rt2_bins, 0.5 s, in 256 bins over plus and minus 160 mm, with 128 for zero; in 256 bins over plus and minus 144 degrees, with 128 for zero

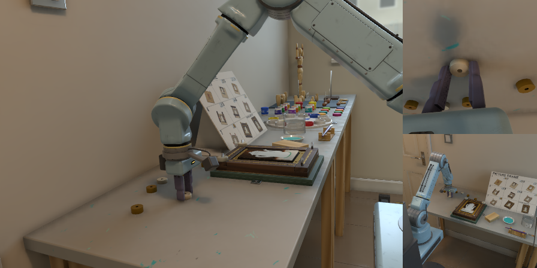R 580 64 15, 0 0 -100, 0 100 0, 28. Base. Camera 203 691 304, 44 -87 -20, -90 -43 -7

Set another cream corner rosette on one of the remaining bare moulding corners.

0 124 125 156 128 128 128 255 128 128 128
